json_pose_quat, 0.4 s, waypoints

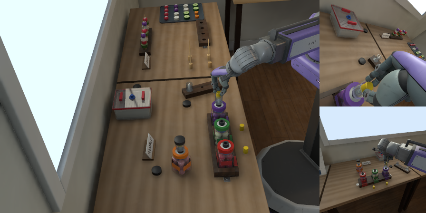R 587 41 187, 1 0 -100, 26 -97 0, 13, tips 15 33 122, 24 61 123, 6 61 123, -8 29 64, -17 31 56. Base. Camera 1130 1054 1071, -21 -74 -64, -93 34 -9
{"arm": {"position": [0.587, 0.041, 0.187], "rotation": [0.002, 0.991, 0.131, 0.003], "gripper": 0.013, "thumb": [0.015, 0.033, 0.122], "index": [0.024, 0.061, 0.123], "middle": [0.006, 0.061, 0.123], "ring": [-0.008, 0.029, 0.064], "little": [-0.017, 0.031, 0.056]}, "base": [0.000, 0.000, 0.000]}

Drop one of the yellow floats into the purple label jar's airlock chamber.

{"arm": {"gripper": 0.018, "thumb": [0.015, 0.030, 0.122], "index": [0.024, 0.065, 0.123], "middle": [0.006, 0.065, 0.123], "ring": [-0.007, 0.029, 0.064], "little": [-0.017, 0.031, 0.057]}}
